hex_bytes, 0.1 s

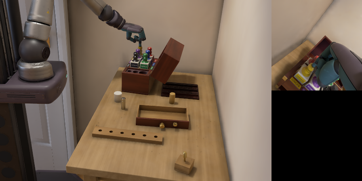R 34 485 1475, 31 95 3, 95 -31 6, 0, tips 21 44 81, 17 48 125, 6 43 74, -10 40 66, -22 39 60. Base. Camera 667, 1 45 89, 100 -3 0

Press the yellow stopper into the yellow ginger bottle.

80A8307837DC81680BFFF800800800800800800800800800800800800800800800800800800
